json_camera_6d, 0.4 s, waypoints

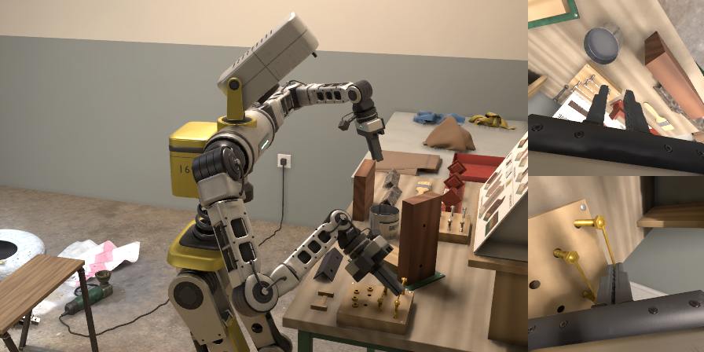R 316 268 1547, 66 71 -22, 58 -68 -46, 2. L 348 -60 2011, 30 92 25, -22 -19 96, 24. Base. Camera 1667, 0 -94 -33
{"right": {"position": [0.316, 0.268, 1.547], "rotation": [0.478, -0.173, 0.861, 0.576, -0.678, -0.456], "gripper": 0.002}, "left": {"position": [0.348, -0.060, 2.011], "rotation": [-0.929, 0.339, -0.147, -0.219, -0.188, 0.957], "gripper": 0.024}, "base": [0.000, 0.000, 0.000]}

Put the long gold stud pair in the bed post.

{"right": {"position": [0.386, 0.233, 1.556], "rotation": [0.366, -0.405, 0.838, 0.582, -0.602, -0.546], "gripper": 0.000}, "left": {"position": [0.349, -0.061, 2.010], "rotation": [-0.933, 0.333, -0.133, -0.205, -0.191, 0.960], "gripper": 0.024}, "base": [0.000, 0.000, 0.000]}
